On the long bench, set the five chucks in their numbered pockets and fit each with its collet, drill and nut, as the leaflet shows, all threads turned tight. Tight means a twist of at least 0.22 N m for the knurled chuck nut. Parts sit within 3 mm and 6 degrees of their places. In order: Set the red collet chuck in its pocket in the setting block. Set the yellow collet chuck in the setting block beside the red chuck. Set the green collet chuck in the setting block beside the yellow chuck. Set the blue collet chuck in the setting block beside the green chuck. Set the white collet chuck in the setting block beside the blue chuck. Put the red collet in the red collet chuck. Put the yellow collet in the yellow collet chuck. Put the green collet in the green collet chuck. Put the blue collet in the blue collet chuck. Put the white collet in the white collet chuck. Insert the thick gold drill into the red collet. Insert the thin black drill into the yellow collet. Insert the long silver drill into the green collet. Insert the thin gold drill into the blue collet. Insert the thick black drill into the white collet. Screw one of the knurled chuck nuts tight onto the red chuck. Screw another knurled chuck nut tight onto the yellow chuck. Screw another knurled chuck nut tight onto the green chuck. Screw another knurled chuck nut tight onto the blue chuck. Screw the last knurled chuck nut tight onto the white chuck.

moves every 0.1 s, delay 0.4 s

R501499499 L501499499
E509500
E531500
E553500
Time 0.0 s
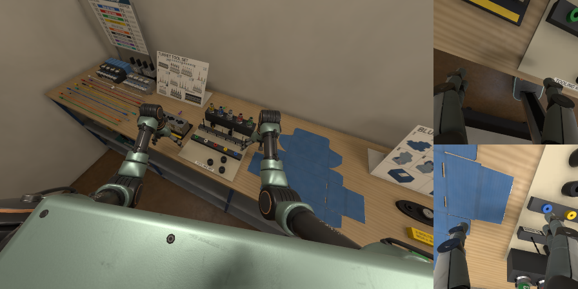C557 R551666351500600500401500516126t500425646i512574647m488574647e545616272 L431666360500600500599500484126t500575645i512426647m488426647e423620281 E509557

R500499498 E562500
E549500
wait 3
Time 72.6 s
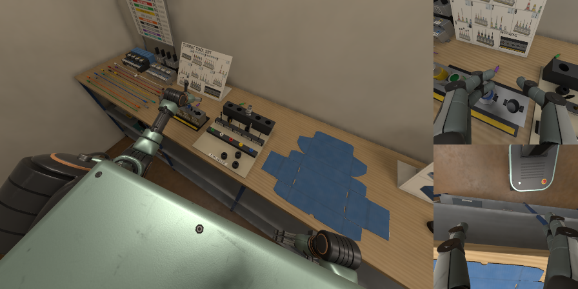C557 R576673245500600501409500542126t500425646i512574647m488574647e551618169 L468639422520562576597501474037t500527646i512474646m488473647e430616304 E524557

L551499496501496500500
L542499497501496500500
L533499498501497500500
L521499498501498499500
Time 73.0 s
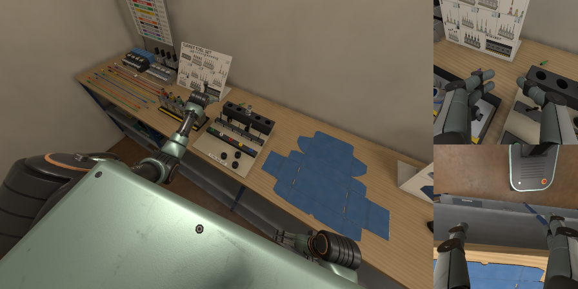C557 R575673245500600501409500542126t500425646i512574647m488574647e550618169 L491639422514559579598500482037t500527646i512474646m488473647e453618303 E524557

L512499498
hold
hold
hold
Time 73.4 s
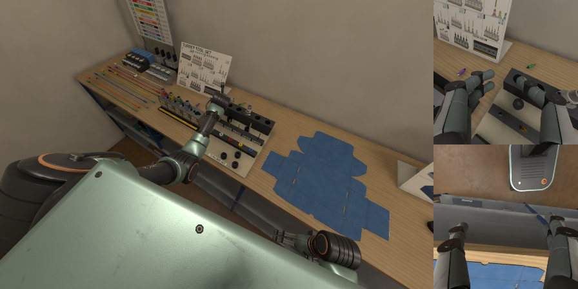C557 R575673245500600501409500542126t500425646i512574647m488574647e550618169 L509639421509558581599501488037t500527646i512474646m488473647e469615302 E524557

hold
hold
L498500500
hold
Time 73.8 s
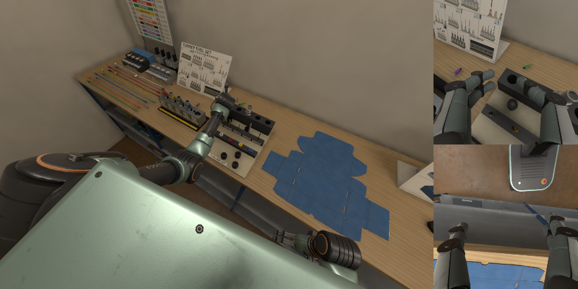C557 R575673245500600501409500542126t500425646i512574647m488574647e550618169 L513639421509558581599500489037t500527646i512474646m488473647e472614302 E524557

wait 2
B500500494
B499500479
B498501461
B498501449
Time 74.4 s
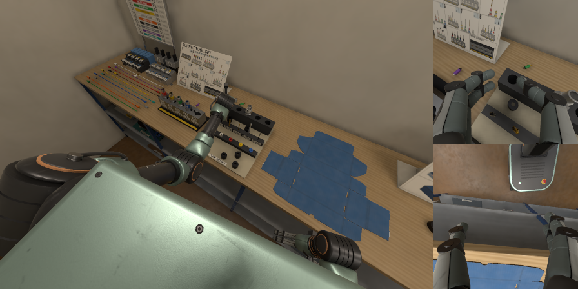C557 R575673245500600501409500542126t500425646i512574647m488574647e550618169 L512640421509558581599500489037t500527646i512474646m488473647e472614302 E524557

B498501447
B499501457
B499501473
hold
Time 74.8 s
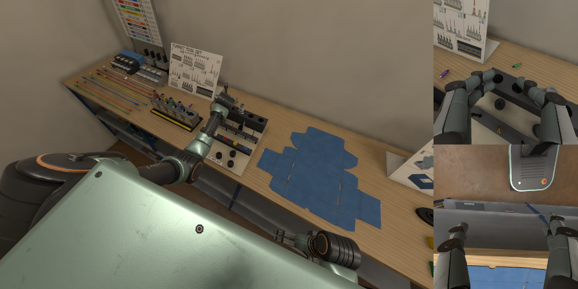C557 R575673245500600501409500542126t500425646i512574647m488574647e552618170 L512640421510558581599500488037t500527646i512474646m488473647e470614301 E524557

L498500501500500500500
hold
hold
hold
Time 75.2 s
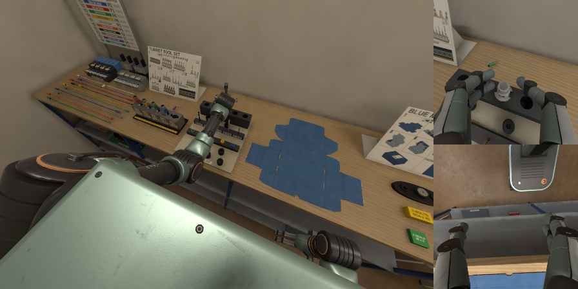C557 R575673246500600501409500542126t500425646i512574647m488574647e550618170 L512640421509558581599500489037t500527646i512474646m488473647e471614303 E524557

L499506498
L498514499
L498520499500499500500
L498520500
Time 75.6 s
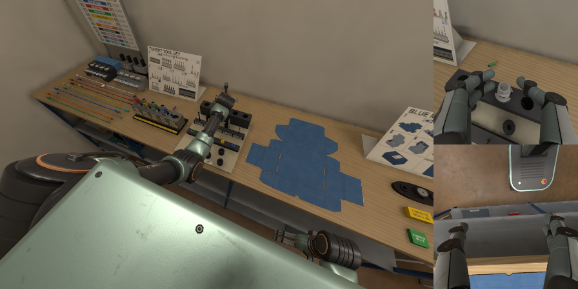C557 R575673245500600501409500542126t500425646i512574647m488574647e550618169 L512640421509558581599500489037t500527646i512474646m488473647e472614302 E524557

L499516499
L499509499
L499504499
L499500499
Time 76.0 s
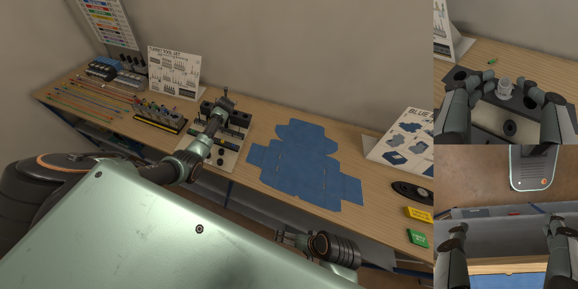C557 R575673245500600501409500542126t500425646i512574647m488574647e550618169 L512646421508558581599500490037t500527646i512474646m488473647e472614302 E524557

hold
hold
hold
hold
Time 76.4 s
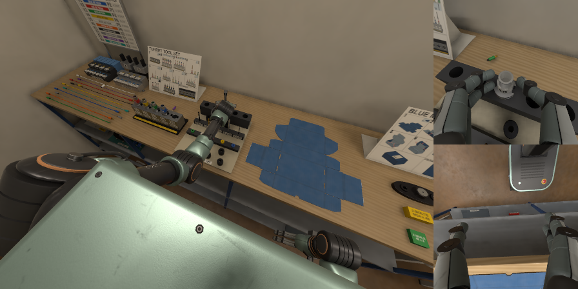C557 R575673245500600501409500542126t500425646i512574647m488574647e550618169 L512650421508558581599500490037t500527646i512474646m488473647e471614302 E524557

hold
hold
hold
L500499499
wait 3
Lt500495500i500504500m500505500
hold
Lt500495500i500504500m500505500
Lt500495500i500504500m500505500
Lt500495500i500504500m500505500
Lt500495500i500504500m500500499
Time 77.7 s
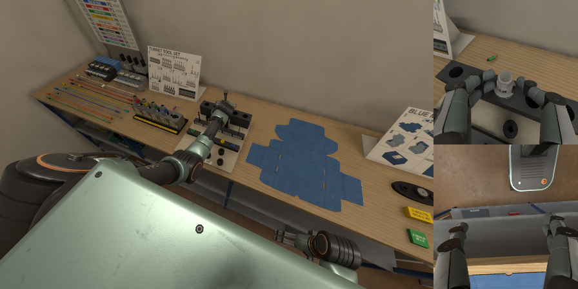C557 R575673245500600501409500542126t500425646i512574647m488574647e550618169 L512650421508558581599500490035t500526646i512474646m488474647e471614302 E524557

Lt500499500i500504501m500499500
Li500504501
Lt500495498i500502499m500505499
Lt500488496i500507497m500510498
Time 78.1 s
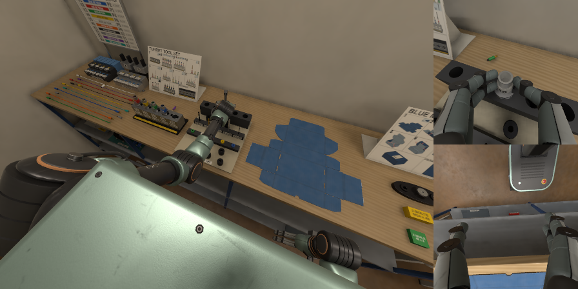C557 R575673245500600501409500542126t500425646i512574647m488574647e550618169 L512650421508558581599500490023t500520646i512479646m488479647e471614302 E524557

Lt500487495i500509496m500510497
hold
L499495499t500487495i500509496m500510497
L499488499i500510496m500511497
L499477499t500486494
L500464499t500484494i500511496m500513496
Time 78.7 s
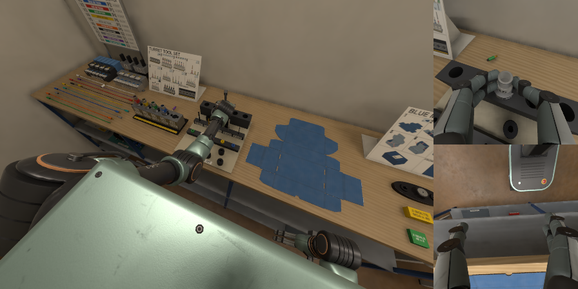C557 R575673245500600501409500542126t500425646i512574647m488574647e550618169 L512650421508558581599500490019t500517645i512482647m488479647e471614302 E524557

L500459498t500483493i500512495m500514495
L500461498
L498470498
L496479498501500499500
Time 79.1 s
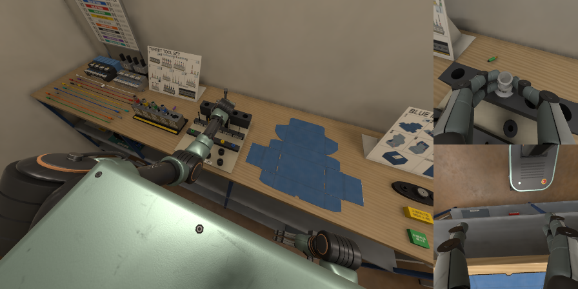C557 R575673245500600501409500542126t500425646i512574647m488574647e550618169 L512647421508558581599500490019t500517645i512482646m488480647e471614302 E524557

L491485498501501499500
L486490497501501498500
L476492496502502497500
L466493494502502496500
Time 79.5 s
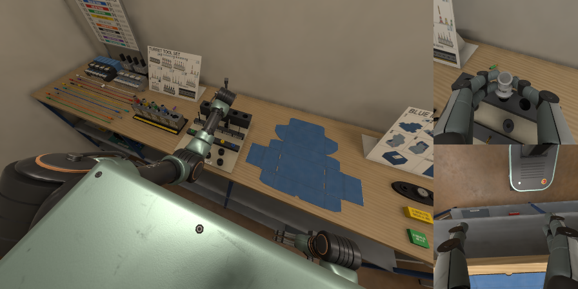C557 R575673245500600501409500542126t500425646i512574647m488574647e550618169 L512632421509558581599500489018t500517645i512482646m488480647e472613303 E524557

L462493494502503495500
L466493495502503495500
L475495496502502497500
L485495496502501498500
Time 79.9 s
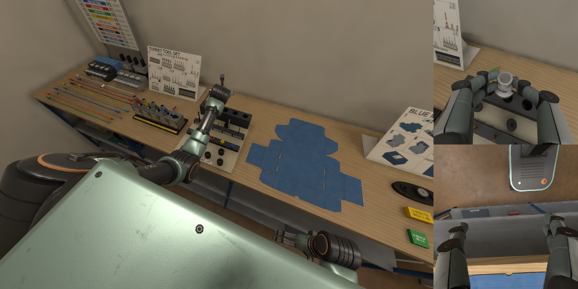C557 R575673245500600501409500542126t500425646i512574647m488574647e550618169 L506628420512556582599497488018t500517645i512482646m488480647e467616302 E524557

L492497497
hold
hold
hold
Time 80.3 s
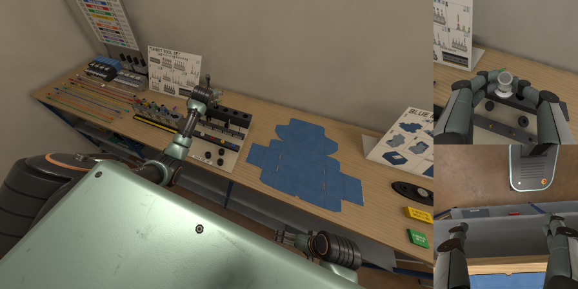C557 R575673245500600501409500542126t500425646i512574647m488574647e551618169 L493626418518553583598492484018t500517645i512482646m488480647e453620300 E524557

hold
B500500505
L500497498 B502499519
B503499537
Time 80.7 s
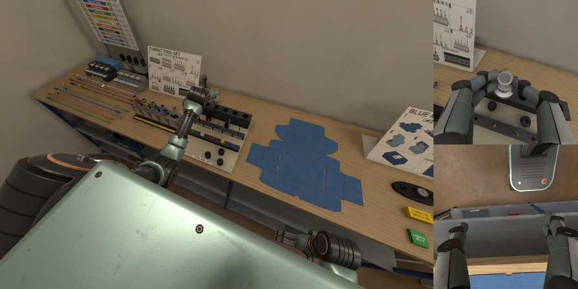C557 R575673245500600501409500542126t500425646i512574647m488574647e550618169 L491626418519552583598491484018t500517645i512482646m488480647e450620300 E524557

B504498550
B504499551
B504499544
B502499526
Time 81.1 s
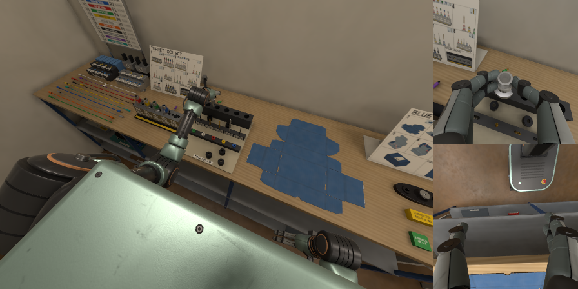C557 R575673245500600501409500542126t500425646i512574647m488574647e550618169 L491626418519552583598491484018t500517645i512482646m488480647e450620300 E524557

hold
hold
hold
hold
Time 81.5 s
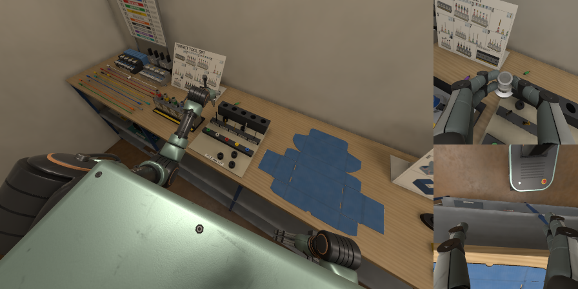C557 R575673245500600501409500542126t500425646i512574647m488574647e551618169 L491626418519553583598491484018t500517645i512482646m488480647e450620300 E524557

hold
hold
hold
hold
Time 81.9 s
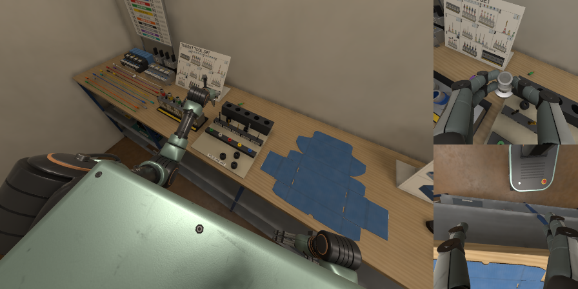C557 R575673245500600501409500542126t500425646i512574647m488574647e550618169 L491626418519552583598491484018t500517645i512482646m488480647e450620300 E524557

L494497496500501501500
L485497494499502502500
L471497492497504503500
L462497491496506504500
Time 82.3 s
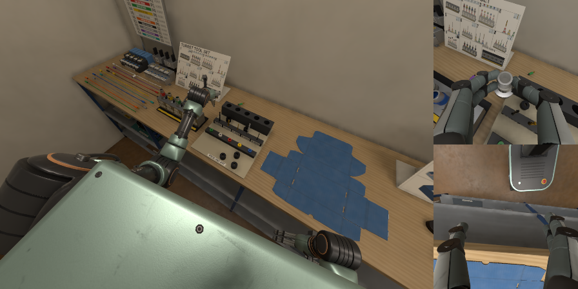C557 R575673245500600501409500542126t500425646i512574647m488574647e551618169 L491626418519553583598491484018t500517645i512482646m488480647e450620300 E524557

L459496490495507505500
L462497490496507505500
L469498491497505504500
L477502493497504502500
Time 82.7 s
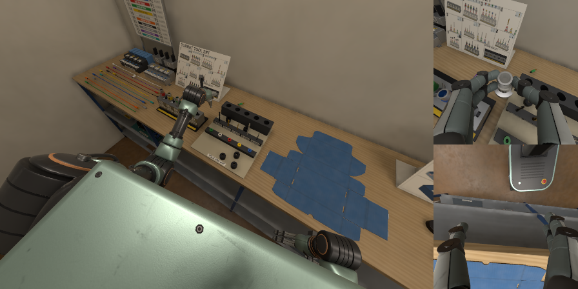C557 R575673245500600501409500542126t500425646i512574647m488574647e550618169 L485626416520555581598493481018t500517645i512482646m488480647e443620300 E524557

L487511495
L494521497499501501500
L499529497
L500530498
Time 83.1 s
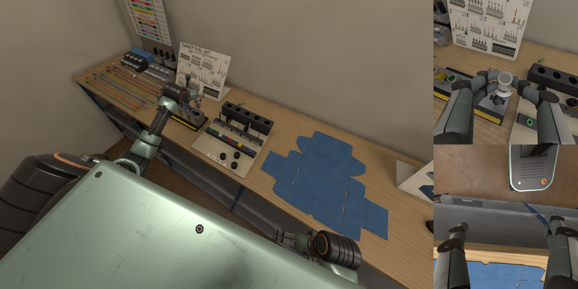C557 R576673245500600501409500542126t500425646i512574647m488574647e551618169 L470626413523561576596498472018t500517645i512482646m488480646e424616301 E524557

L500526498
L500520498
L500512498
L500506498
